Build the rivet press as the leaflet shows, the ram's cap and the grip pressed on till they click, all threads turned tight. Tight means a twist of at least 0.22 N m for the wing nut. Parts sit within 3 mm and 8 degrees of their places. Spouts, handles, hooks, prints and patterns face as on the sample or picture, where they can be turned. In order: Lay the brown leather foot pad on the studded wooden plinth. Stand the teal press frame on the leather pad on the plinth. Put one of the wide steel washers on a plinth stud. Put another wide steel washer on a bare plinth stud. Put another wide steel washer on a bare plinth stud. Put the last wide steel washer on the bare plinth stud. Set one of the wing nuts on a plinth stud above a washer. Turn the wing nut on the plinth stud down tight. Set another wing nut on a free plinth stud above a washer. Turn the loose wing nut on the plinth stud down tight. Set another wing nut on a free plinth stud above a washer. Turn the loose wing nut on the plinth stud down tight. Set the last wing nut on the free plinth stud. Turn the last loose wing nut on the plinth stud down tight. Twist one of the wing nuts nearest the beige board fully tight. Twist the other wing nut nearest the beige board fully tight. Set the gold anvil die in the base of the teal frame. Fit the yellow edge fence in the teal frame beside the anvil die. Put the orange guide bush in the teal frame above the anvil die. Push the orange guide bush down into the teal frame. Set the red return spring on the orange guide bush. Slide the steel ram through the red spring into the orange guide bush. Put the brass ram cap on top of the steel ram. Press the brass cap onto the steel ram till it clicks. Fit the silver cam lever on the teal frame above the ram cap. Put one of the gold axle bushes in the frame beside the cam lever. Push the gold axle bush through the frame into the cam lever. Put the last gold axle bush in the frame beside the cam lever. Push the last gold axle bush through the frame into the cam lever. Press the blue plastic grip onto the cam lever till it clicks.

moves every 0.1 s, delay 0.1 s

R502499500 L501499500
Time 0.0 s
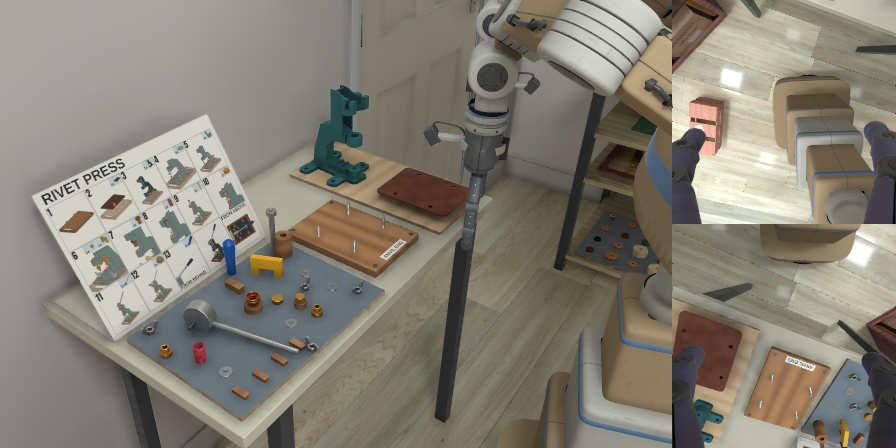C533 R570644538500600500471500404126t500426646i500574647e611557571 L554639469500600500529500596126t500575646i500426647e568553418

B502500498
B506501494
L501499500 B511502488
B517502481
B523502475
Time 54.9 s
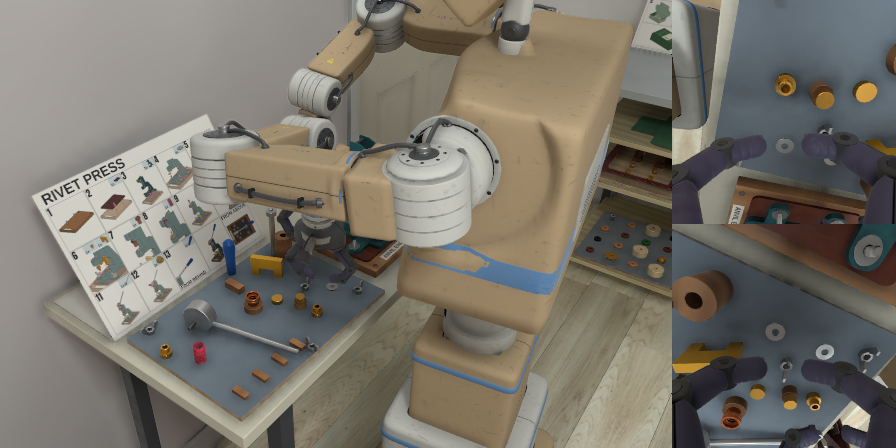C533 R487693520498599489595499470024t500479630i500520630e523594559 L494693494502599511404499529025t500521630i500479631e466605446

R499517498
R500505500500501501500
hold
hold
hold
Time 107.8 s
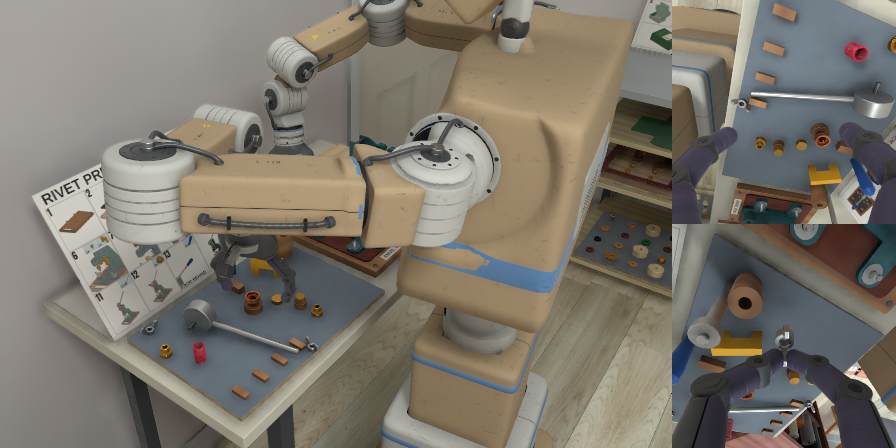C533 R482678532508596473598488485000t500493645i500507646e526589566 L469670460505598517404500529081t500553646i500455647e455586399

R527467547496499492500 Lt500492500i500510500
R528467548496499492500 Lt500492500i500505500
R530473545497501494500 Lt500492500i500504500
R534482539498504496500e523483522 Lt500489500
R540498528500509499500 Lt500498500i500507499
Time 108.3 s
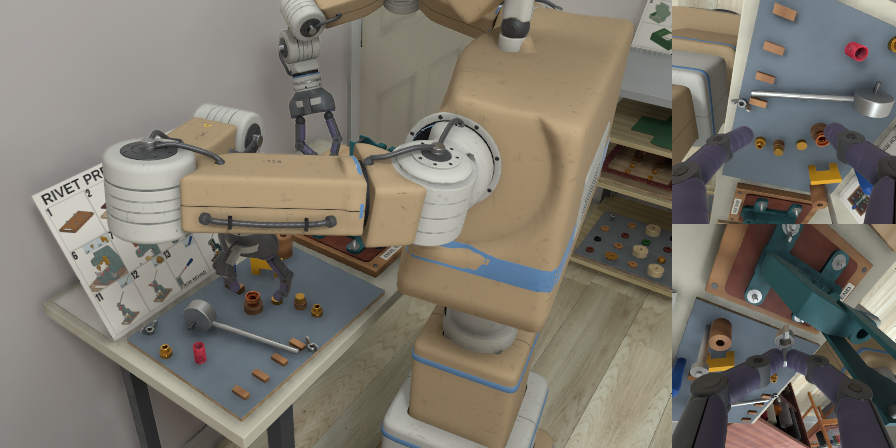C533 R495661556519592466596475488000t500493645i500507646e535578577 L469670460505598517404500529056t500540646i500467647e455586399

R544515516503513504500 Lt500496500i500501500
R543531502506517508500 Lt500497499i500503499
R541541491508521511500 Lt500493499i500506499
R537543485508522511500 Lt500498500i500498500
R533541483508520510500
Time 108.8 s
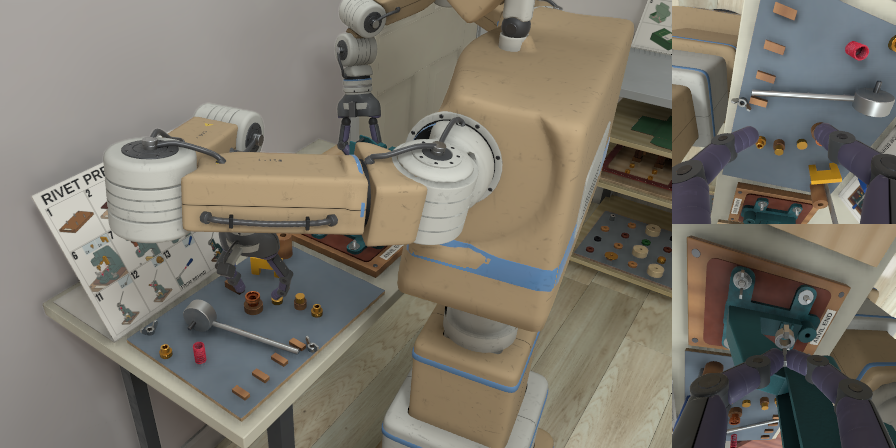C533 R514669564506595468592483466000t500493645i500507646e562584599 L469670460505598517404500529045t500533646i500471646e455586399

R523535485506515507500
R511527488504508504500e498516499
R502523490502504501500
R498519492
R499510495
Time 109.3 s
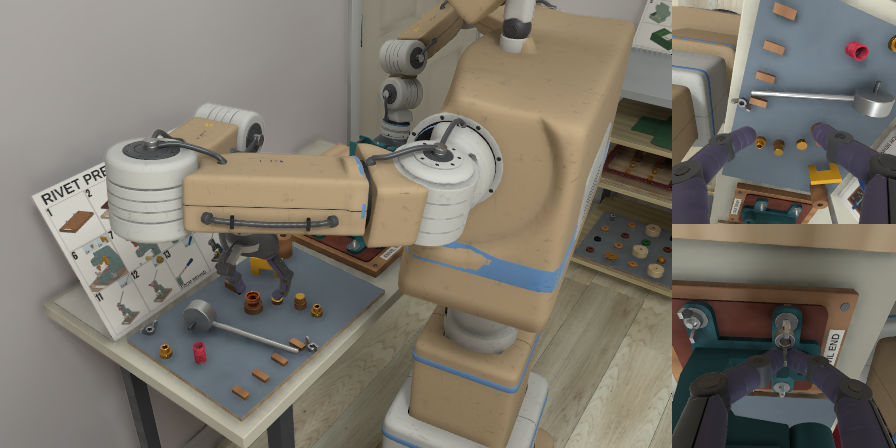C533 R525690557486597480581499441000t500493645i500507646e569595603 L469670460505599517404500529046t500532646i500469646e455586399

hold
R501499499501500501500
hold
hold
hold
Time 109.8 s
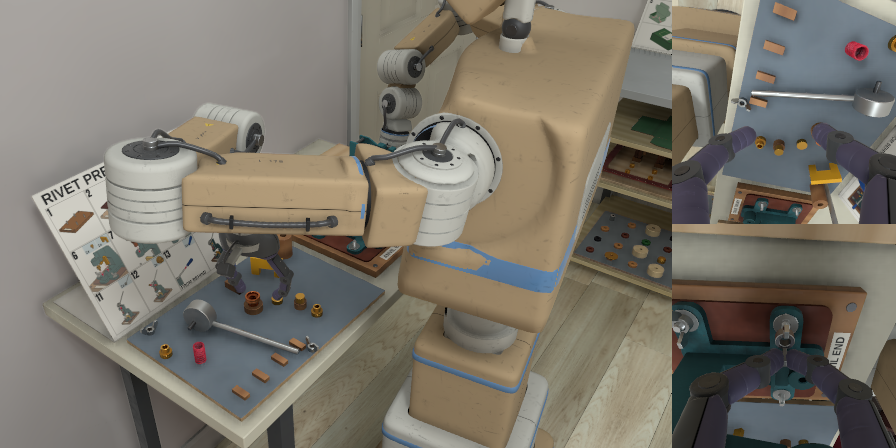C533 R524693555486597481580500441000t500493645i500507646e568598602 L469670460505599517404500529046t500532646i500469646e455586399

hold
R500498499
L501499498
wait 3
R500500499499500498500
R500501498498500496500
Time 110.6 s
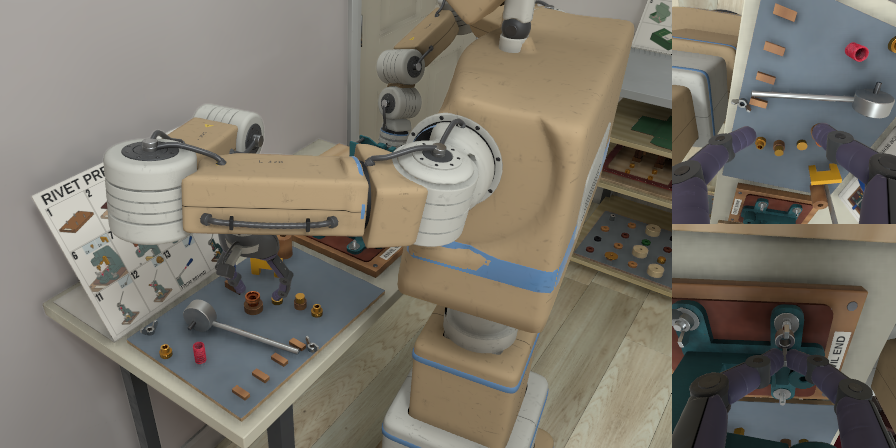C533 R524693555486597481580500441000t500493645i500507646e568597602 L469670460505598517404500529046t500532646i500469646e455586398

R500503499499500496500
R500504499499500497500
R501506499
R501507499
R501505499
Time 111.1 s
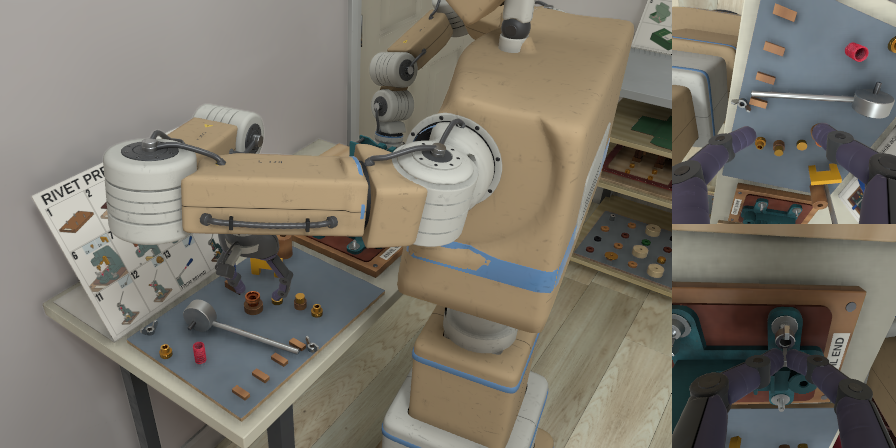C533 R524695555491597478580494441000t500493645i500507646e565599601 L469670460505598517404500529046t500532646i500469646e455586398

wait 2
Rt500511495i500483491
Rt500504499i500494498
Rt500499500i500501500
Rt500497500i500503500
Rt500495500i500504500
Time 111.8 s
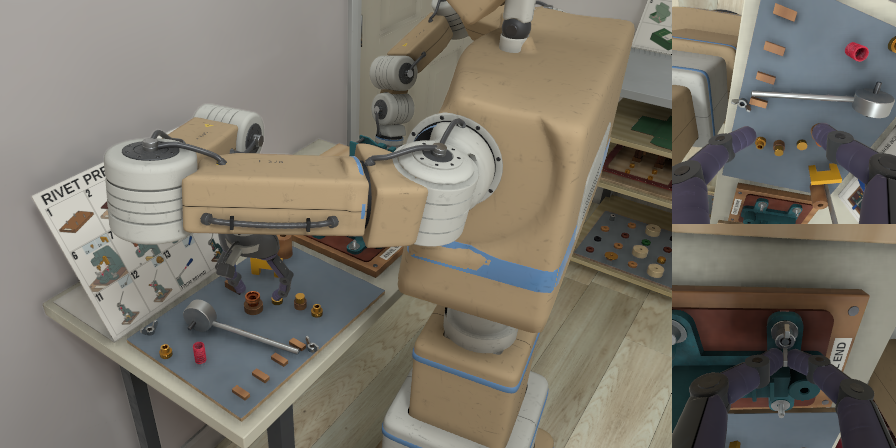C533 R524697555491597478580494441001t500492645i500509646e565599601 L469670460505599517404500529046t500532646i500469646e455586398

Rt500482500i500517500
Rt500479500i500521500
Rt500484500i500517500
Ri500508500
hold
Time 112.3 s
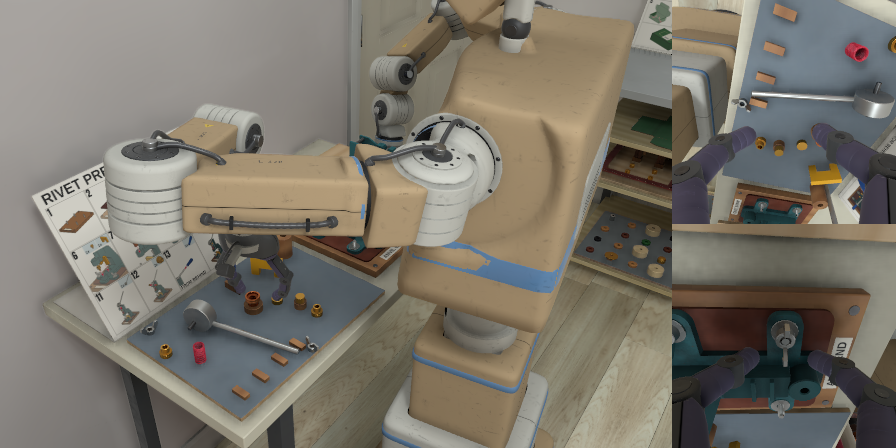C533 R524697555491597478580494441042t500471645i500529646e565600601 L469670460505599517404500529046t500532646i500469646e455586398

Ri500501500
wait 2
R502491499
R504485497
R511488490501500502500
R519495485502500503500
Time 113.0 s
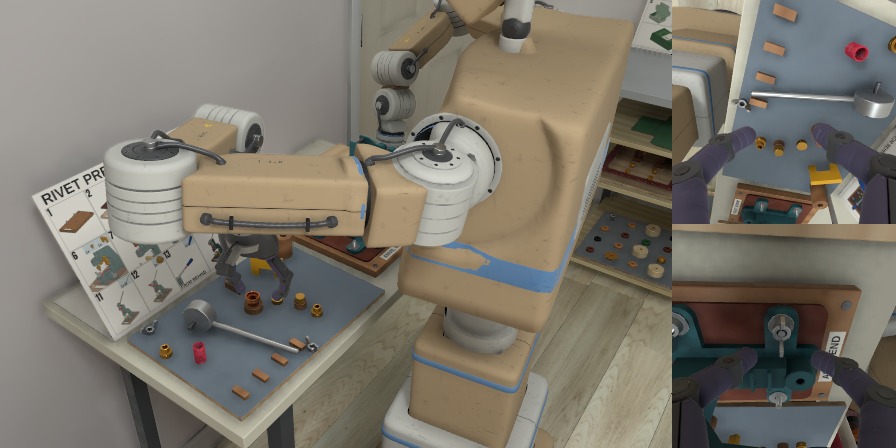C533 R525694554490597479580495441044t500470645i500530646e565598601 L469670460505599517404500529046t500532646i500469646e455586398

R522499483501500503500
R520502484501500503500
R513507490
R506513495500499500500t500505500
R495512502t500509500
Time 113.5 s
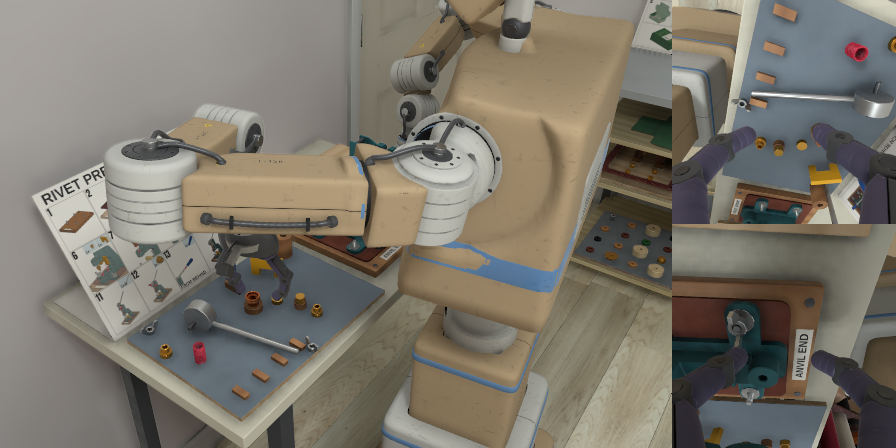C533 R532694548484597482580502440052t500462646i500530646e569600602 L469670460505598517404500529046t500532646i500469646e455586398

R486511508t500510500e491502497
R488511515t500507501e496499499
R495510519t500500503
R507509520t500492505
R518509518t500488506
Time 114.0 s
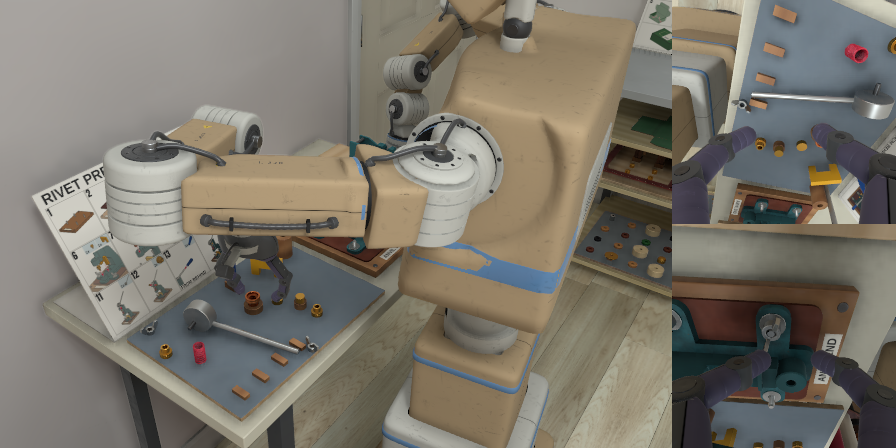C533 R526695554483597481581503441033t500481642i500530646e569599602 L469670459505598517404500529046t500532646i500469646e455586399

R525510511t500487506
R527511501t500489505
R523512492t500492504
R498499501500500500500t500496502
Rt500503501
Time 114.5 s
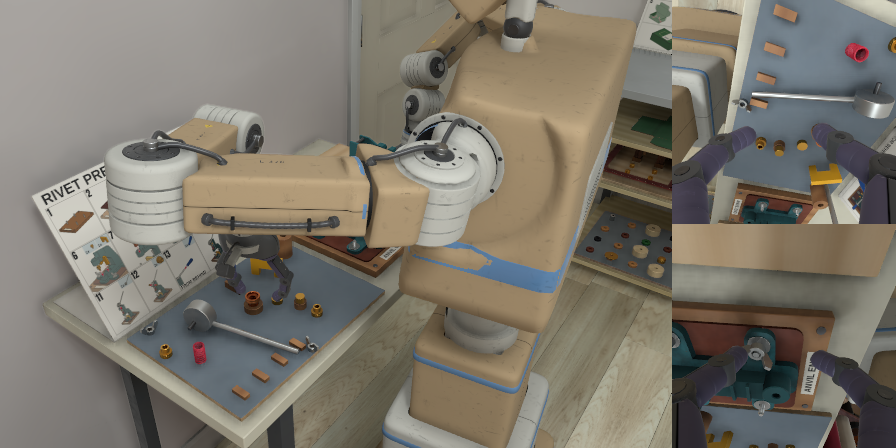C533 R534694556481597483581505441052t500461647i500530646e578599604 L469670459505598517404500529046t500532646i500469646e455586399

Rt500504500
Rt500505498
Rt500505498
Rt500505497
R499497499499500497500t500505498
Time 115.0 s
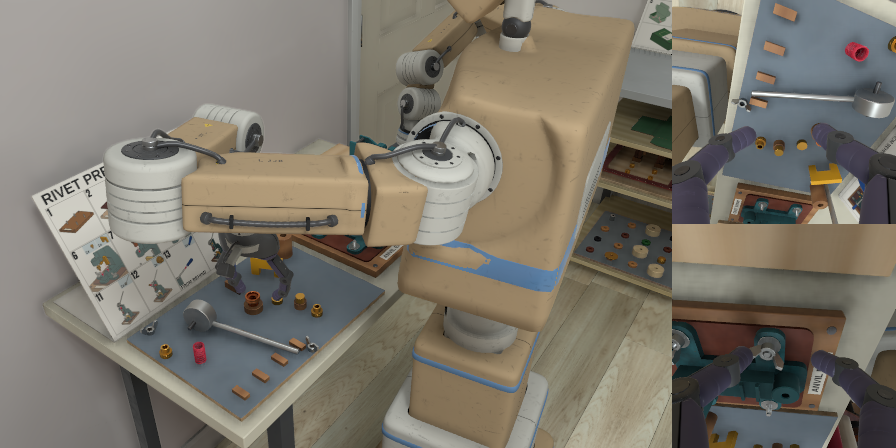C533 R532694558481597482581505441047t500466647i500530646e578599604 L469670460505599517404500529046t500532646i500469646e455586398

R496495500498500495500
R493495495498500496500
R492496490t500499500
R495498491t500499501
hold
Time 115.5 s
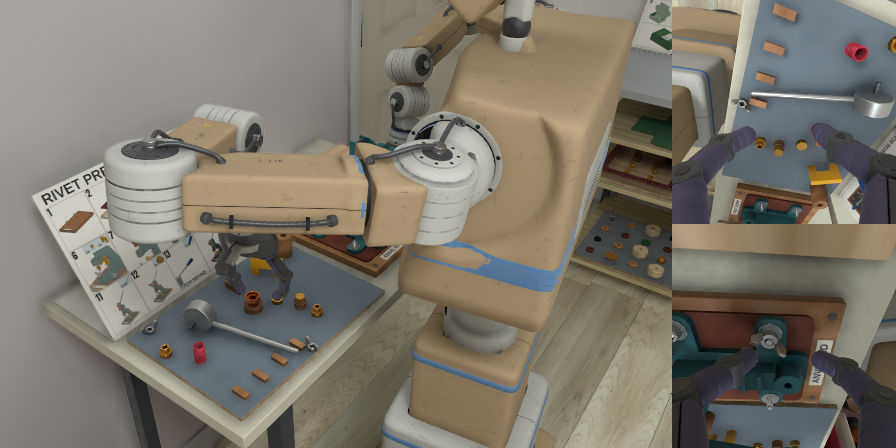C533 R529693555486597480581499441044t500470645i500530646e572598603 L469670460505599517404500529046t500532646i500469646e455586398

hold
Rt500499500
R500500500
R499506500501500500500
R499512501
R502510502
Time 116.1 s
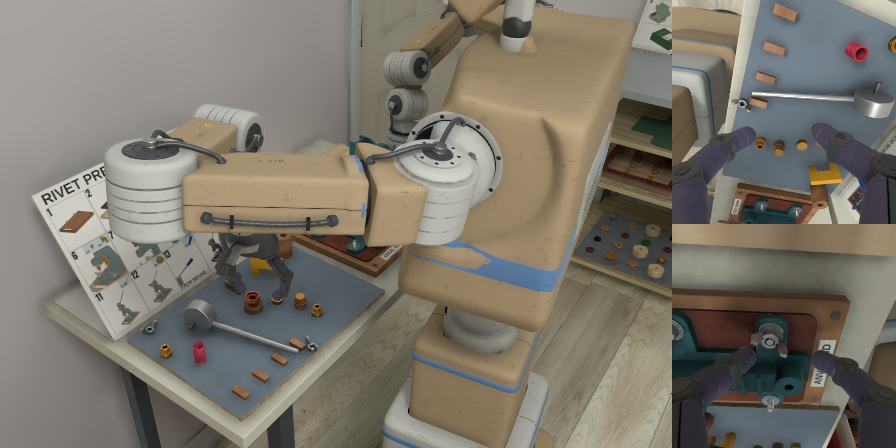C533 R528695555486597480581499441045t500468646i500530646e571599603 L469670460505599517404500529046t500532646i500469646e455586398

R505504503
R507499504
R508498504
R509499503t500501500
R510499502
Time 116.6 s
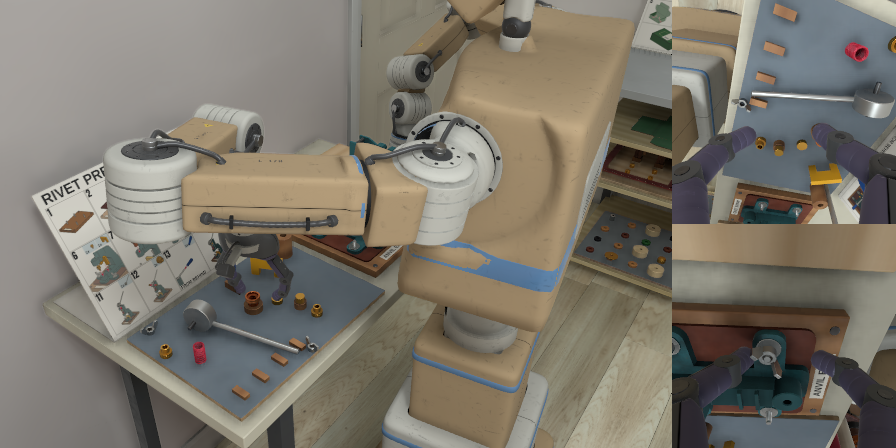C533 R531697557486597481581500441046t500468646i500530646e573600603 L469670460505598517404500529046t500532646i500469646e455586398

R510499500500501500500
R509499498t500502500
R507499497
hold
Rt500503499
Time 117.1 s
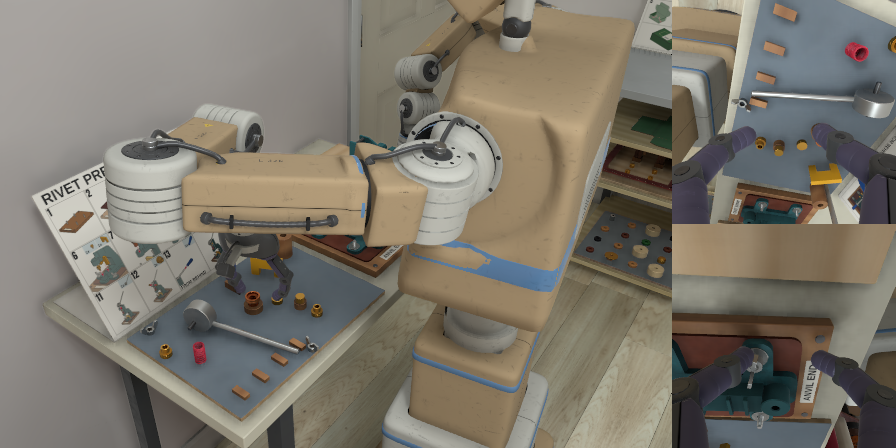C533 R535697557486597481580499440046t500467646i500530646e577601604 L469670460505599517404500529046t500532646i500469646e455586398

hold
hold
R505499495
R509500489t500503500
R508500484
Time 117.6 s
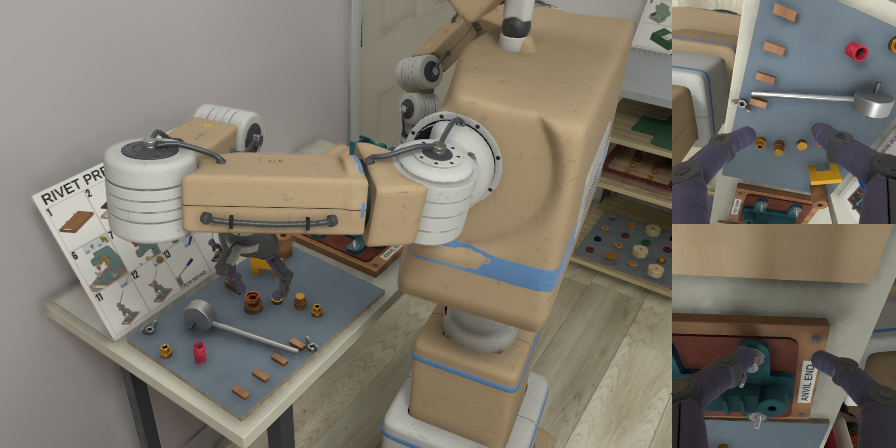C533 R536697556486597481580499440046t500468646i500530646e577601604 L469670460505599517404500529046t500532646i500469646e455586398

R502499482e485501497
R495499483
R489499486
R484499492
R482499499t500499500
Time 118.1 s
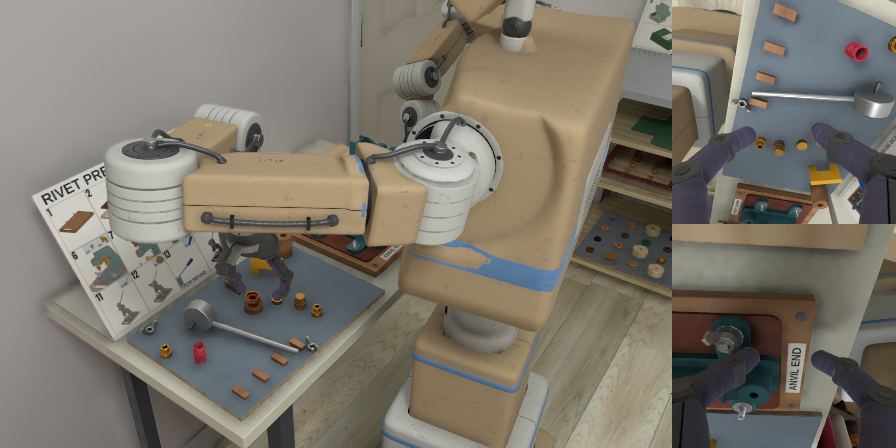C533 R534697548486597481580499440042t500472646i500530646e570602602 L469670460505599517404500529046t500532646i500469646e455586399

R484499508t500497500
R488499515
R497499519t500496500
R505499519t500496500
R513499514
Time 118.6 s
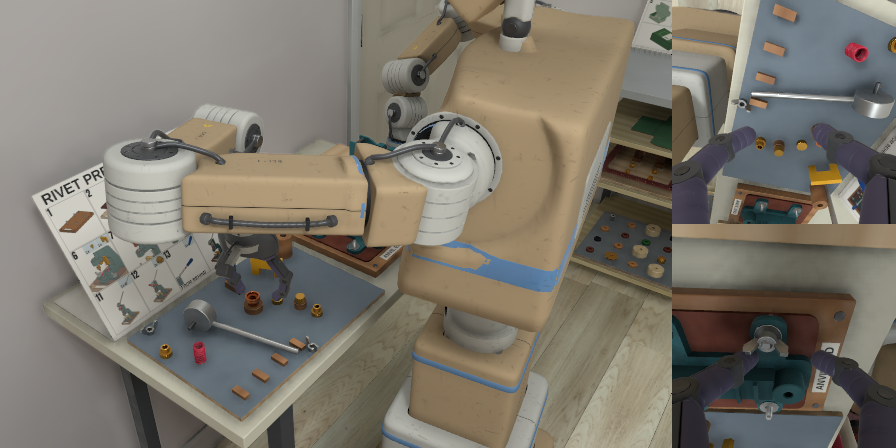C533 R528697555486597480580499441044t500470645i500530646e569601602 L469670459505598517404500529046t500532646i500469646e455586398

R517499509t500498501
R519499500
R518499493
R514499487t500502500
R508499483
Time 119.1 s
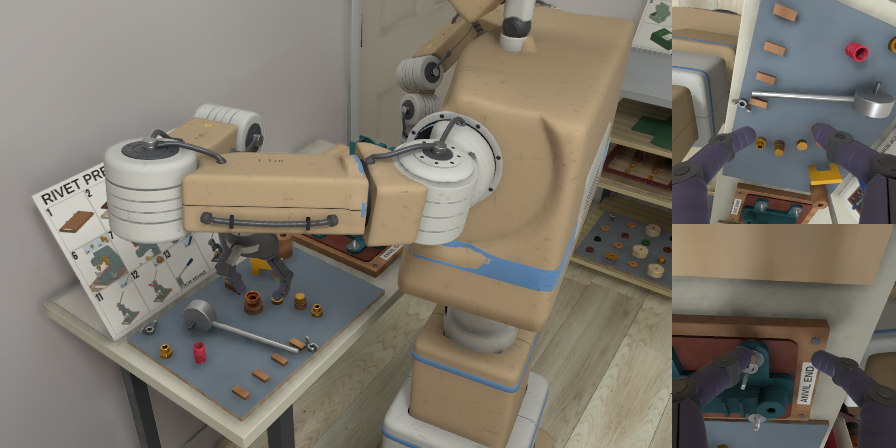C533 R536697556486597481580500440049t500465647i500530646e577601604 L469670460505599517404500529046t500532646i500469646e455586398

R500499482t500504499e482501496
R494499482t500504499
R488499486t500504499
R483498491t500502500 L501499499
R481498500
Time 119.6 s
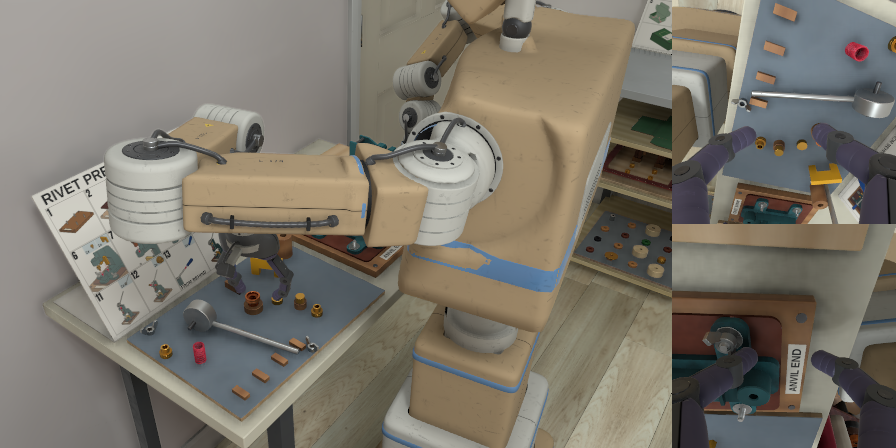C533 R534698549486597481580499440043t500471645i500530646e570602602 L469670460505599517404500529046t500532646i500469646e455586398

R483499508
R489499515t500497501
R497499519
R506499518t500496501
R513499515
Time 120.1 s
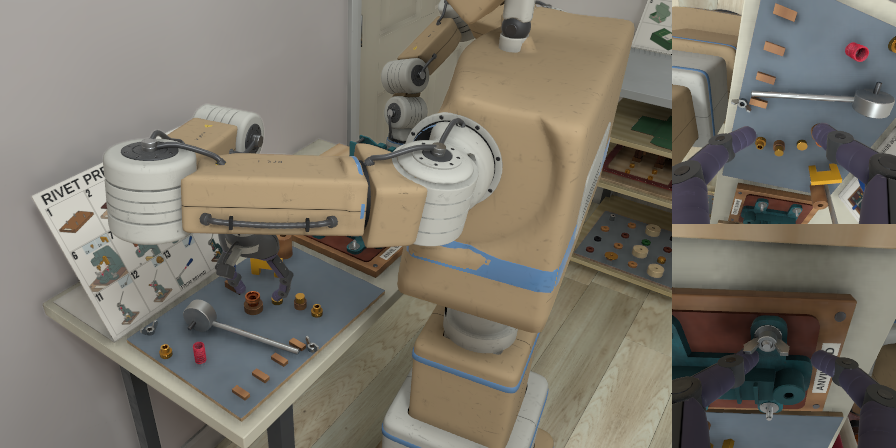C533 R528698555486597480580499441044t500470646i500530646e569601602 L469670460505598517404500529046t500532646i500469646e455586399

R517499507t500498500
R519499500
R517499493
R514499487
R508499483t500503499
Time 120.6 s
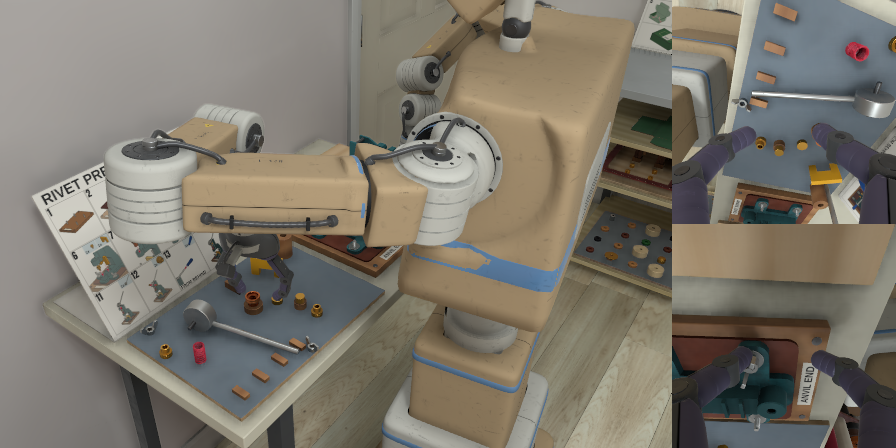C533 R536698556486597481580500440048t500466647i500530646e577601604 L470670460505599517404500529046t500532646i500469646e455586398

R501499481
R493499482t500504499e478501495
R488499485e476499494
R483498493t500502500
R481498501
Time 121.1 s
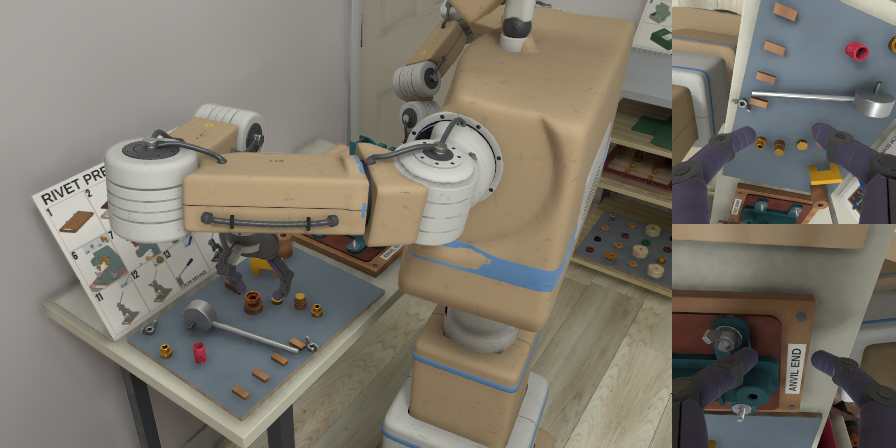C533 R534698548486597481580499440043t500471645i500530646e570602602 L469670460505599517404500529046t500532646i500469646e455586399

R484499509t500499501
R489499516t500497501
R498499519t500496501
R506499518
R513499513t500497500
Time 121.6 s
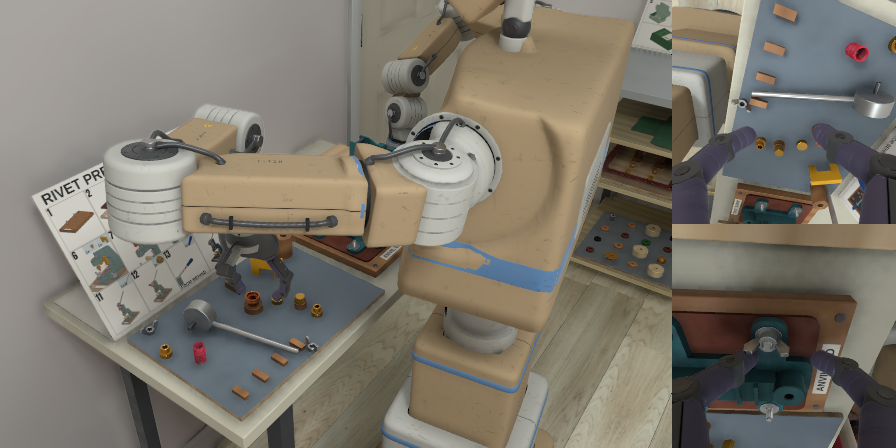C533 R528698555486597480580499441044t500470646i500530646e569601602 L469670460505598517404500529046t500532646i500469646e455586399

R517499507t500498500
R518499499
R516499493
R510499493
Rt500503500
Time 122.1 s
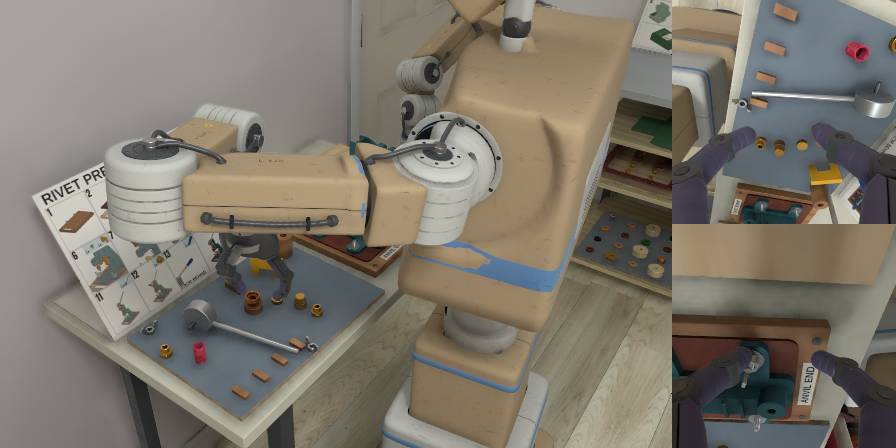C533 R536698556486597481580500440048t500465646i500530646e577601604 L469670460505599517404500529046t500532646i500469646e455586398

hold
Rt500504499
Rt500504499
R501499498t500505499
R502499497
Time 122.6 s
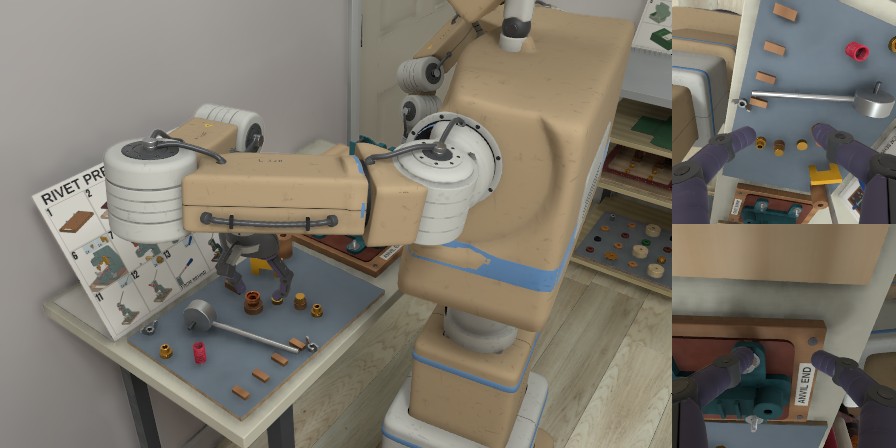C533 R536698556486597481580499440047t500467646i500530646e577601604 L469670460505599517404500529046t500532646i500469646e455586399

R503499495
R504498494t500504499
R503498493
Rt500505499
hold
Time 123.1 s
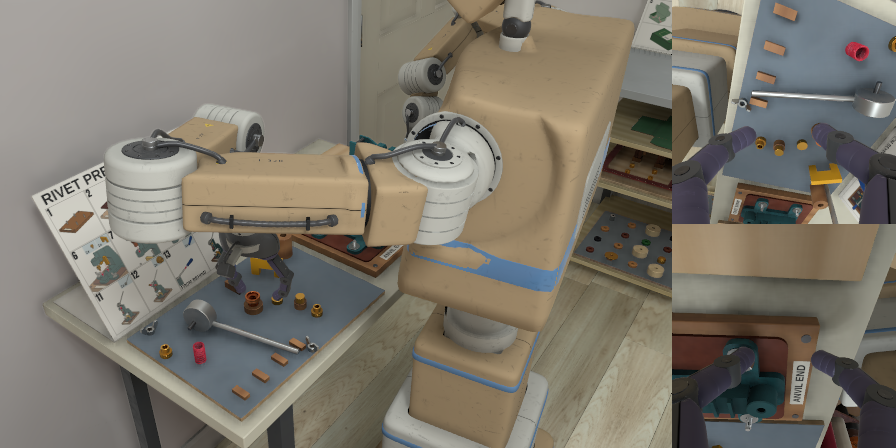C533 R537698554486597481580500440046t500468646i500530646e577601604 L470670460505599517404500529046t500532646i500469646e455586399

hold
R500499496
R500499495
R499498494
R499498493t500505500
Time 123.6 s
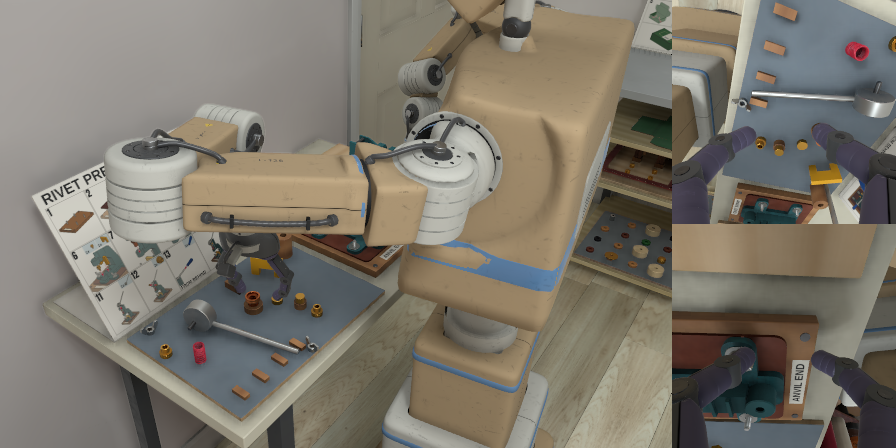C533 R537698554486597481580500440046t500468646i500530646e576602604 L470670460505599517404500529046t500532646i500469646e455586399

Rt500506500
hold
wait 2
R500499495
R500499494t500506499
hold
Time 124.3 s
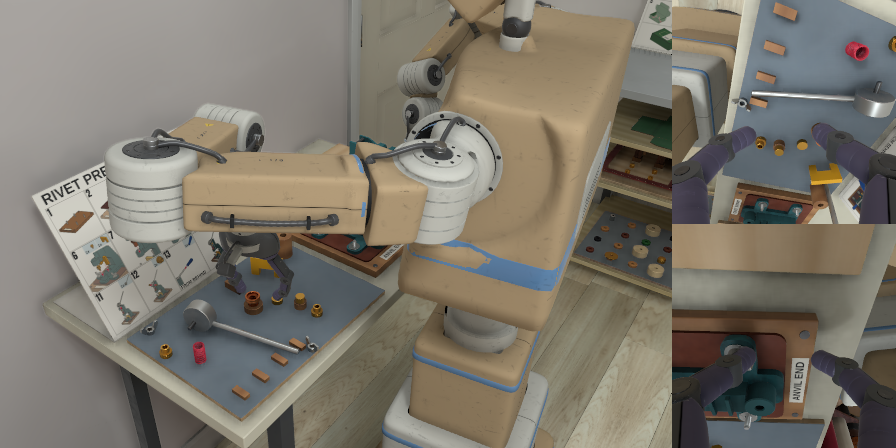C533 R537698553486597481580500439045t500469647i500530646e575602603 L470670460505599517404500529046t500532646i500469646e455586398

hold
R502498499
R503498502t500506498
R503498503
Rt500500499
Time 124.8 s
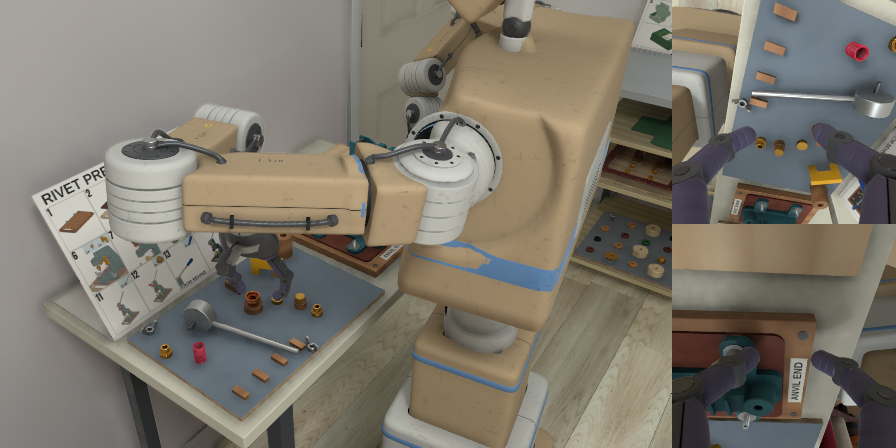C533 R537698553486597481580499440041t500473646i500530646e576602604 L469670460505598517404500529046t500532646i500469646e455586398

Rt500496501
Rt500495501
R500498499t500496501 L502500499500501500500
R501491499 L509507501501507500500
R501484500 L517517503502514499500
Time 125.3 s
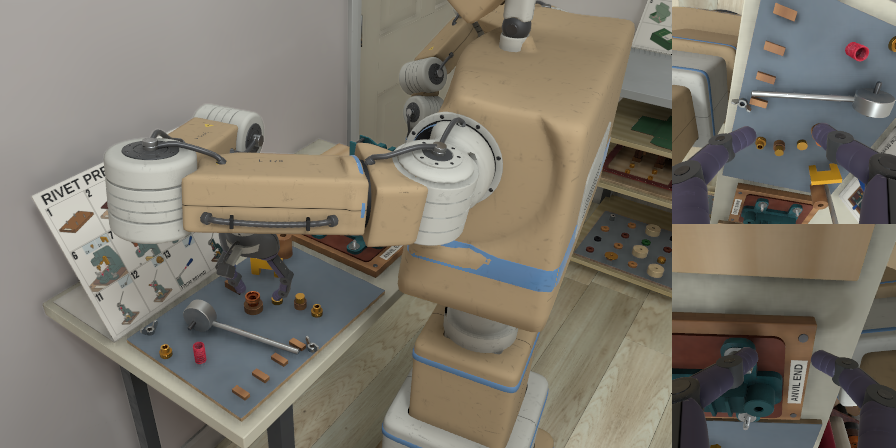C533 R537698554486597481580499440044t500470646i500530646e577601604 L470670460505599517404500529046t500532646i500469646e455586399

R504480503 L526528505502522499500
R506479507e511484503 L532535507503527499500
R507481508 L534536509503529498500
R507485508 L532535508503528498500
R504491504 L523530505502520498500
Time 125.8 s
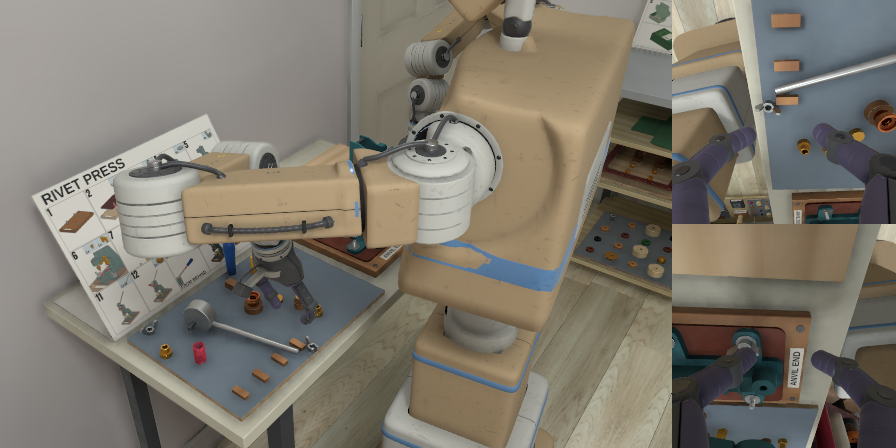C533 R539688557486597481580500440045t500469646i500530646e582595605 L483685463514598516424500565046t500532646i500469646e454598406

R502496501 L513522501501510499500
L505512499
L502503499501501500500
hold
hold
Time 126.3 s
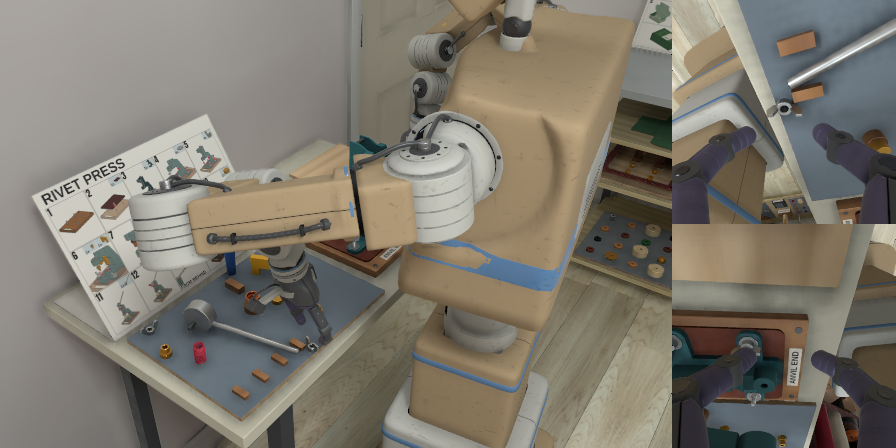C533 R540686558486597480580499440045t500469646i500530646e585594605 L490695465519597515438500578046t500532646i500469646e455606411

hold
hold
hold
L499499499
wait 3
L501508499
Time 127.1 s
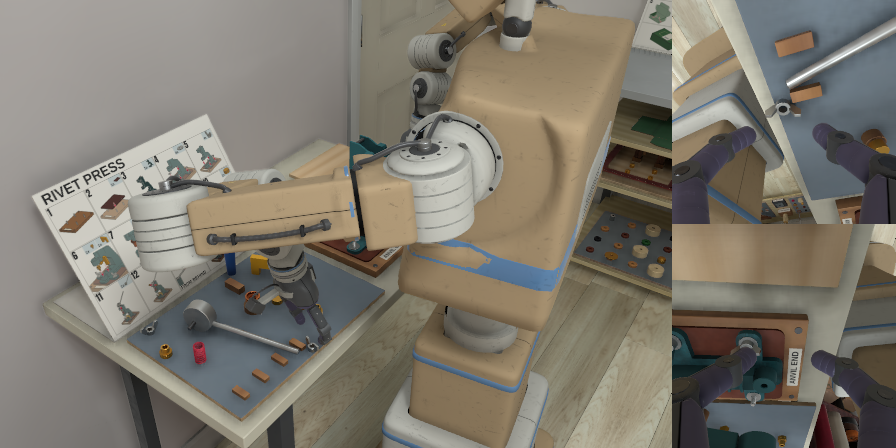C533 R540686558486597480580499440045t500469646i500530646e585594605 L490695465519597515438500578046t500532646i500469646e455606410

L501516499
L500517498
L500513498
L501507498
hold
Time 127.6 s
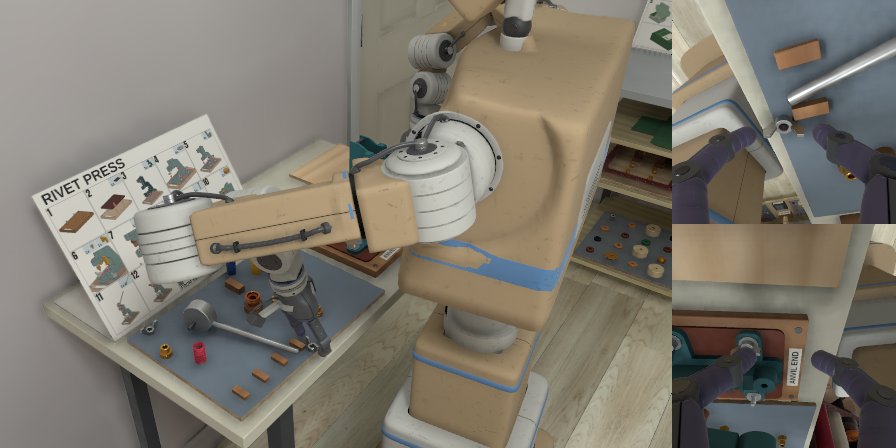C533 R540686558486597480580499440045t500469646i500530646e585594605 L489703465519597515438500578046t500532646i500469646e456610410

hold
hold
Lt500495500i500504500
hold
Lt500495500i500504500
Lt500495500i500504500
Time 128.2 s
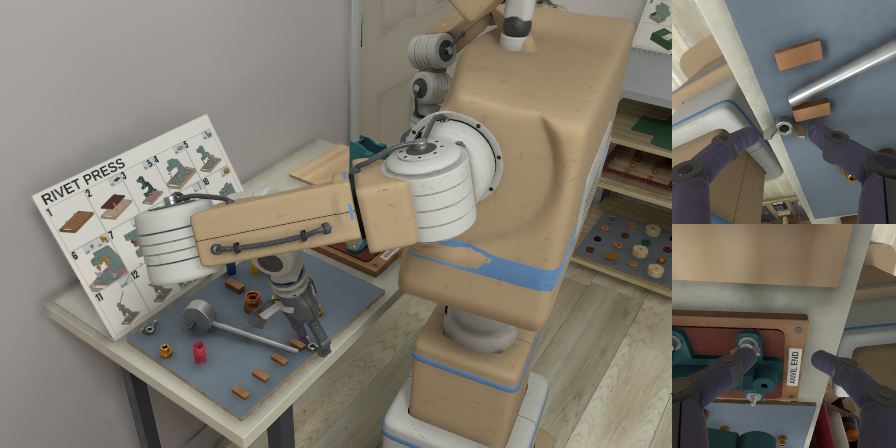C533 R540686558486597480580499440045t500469646i500530646e585594605 L490703465519597515438500578039t500528646i500472646e456611410

Lt500495500i500504500
Lt500495500i500504500
Lt500499500i500501500
Lt500494498i500510498
Lt500488496i500519494
Lt500484494i500525491
Li500523491
Lt500483494i500524491
hold
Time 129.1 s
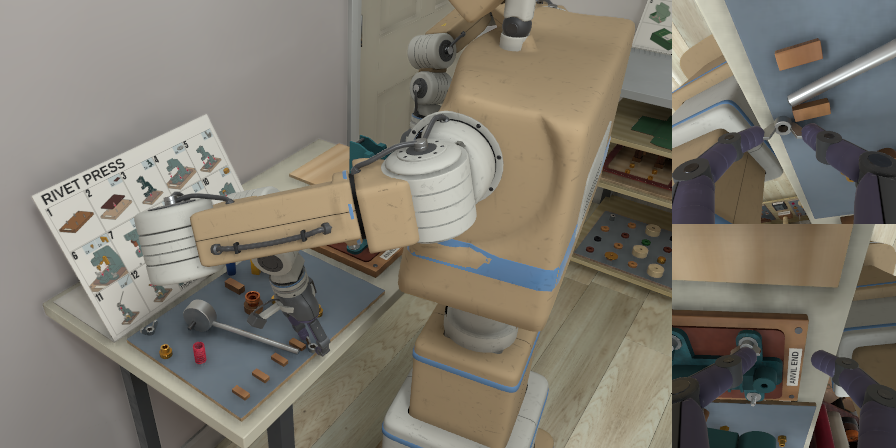C533 R540686558486597480580499440045t500469646i500530646e585594605 L490703465519597515438500578029t500522646i500477646e456611410

hold
L500487499
L500474500e496482501
L500469499e495476500
L501472499
L501482499
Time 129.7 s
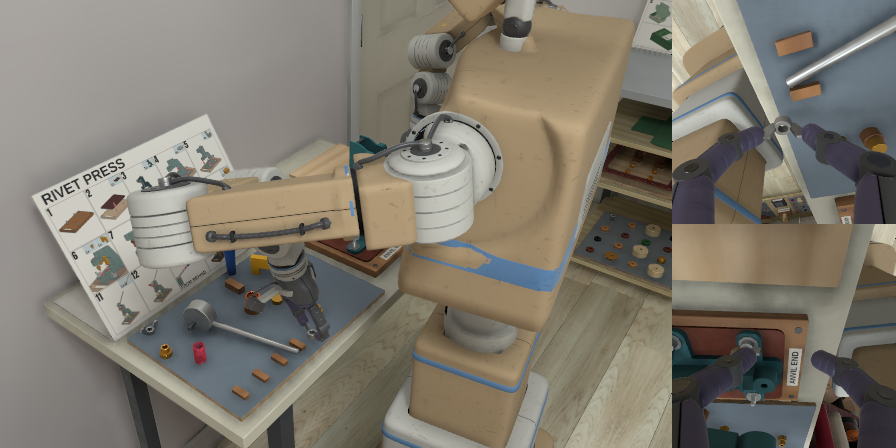C533 R540686558486597480580499440045t500469646i500530646e585594605 L489693465519597515438500578029t500522646i500477646e455604410

hold
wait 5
L501499499
hold
hold
B499497496
